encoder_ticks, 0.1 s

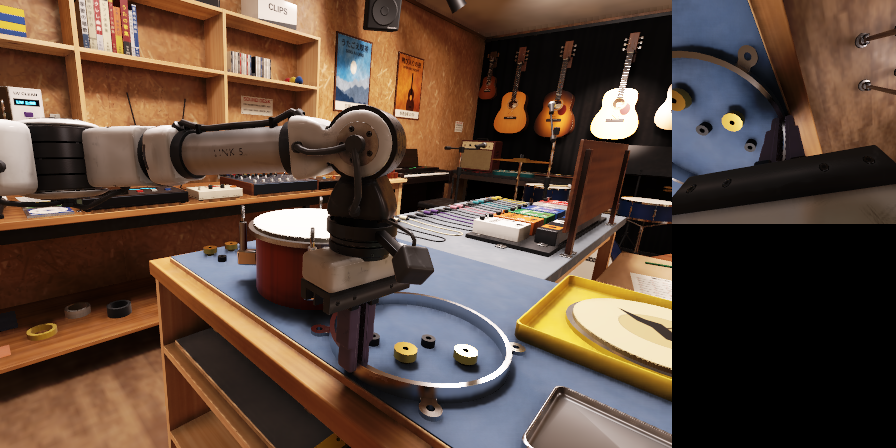R joints -32 86 84 97 -87 -96 -148, 747 -147 33, 0 0 -100, -99 12 0, 6. Torso joints 585. Base. Camera 481 -368 263, 70 67 -24, 70 -71 5
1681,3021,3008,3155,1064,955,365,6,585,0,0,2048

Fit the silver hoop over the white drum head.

1688,3031,2993,3153,1053,942,360,0,585,0,0,2048
